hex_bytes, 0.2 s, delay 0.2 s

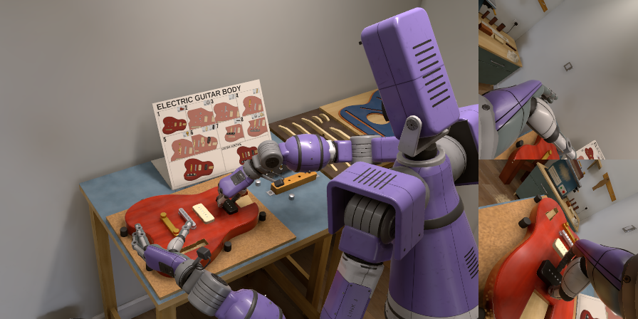R 16 1110 1323, -21 92 33, -84 0 -55, 19, tips 15 23 124, 16 68 125, 6 45 63, -10 43 56. L -134 872 940, -5 0 100, 99 -12 5, 96, tips 15 12 123, 21 -106 124, 4 -106 125, -13 -107 122. Base. Camera 1181, 3 58 81, 100 -5 0

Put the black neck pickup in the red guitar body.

800800800800800800C057FE7E28017FE821800800800800800800800800800800800800800000800800800800800800800800800800800800800800800
